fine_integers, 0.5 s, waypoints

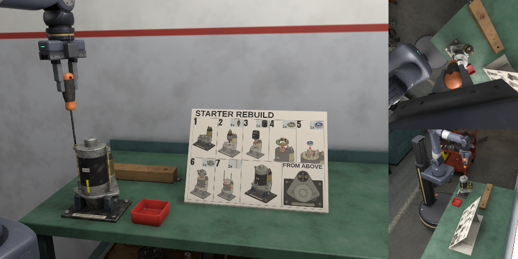R 398 -1 370, 1 0 -100, 98 -19 1, 31. Camera -300 -674 495, 88 38 -27, 39 -92 -2
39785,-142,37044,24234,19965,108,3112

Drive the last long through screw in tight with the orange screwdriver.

39776,-165,37478,20723,23633,44,2256
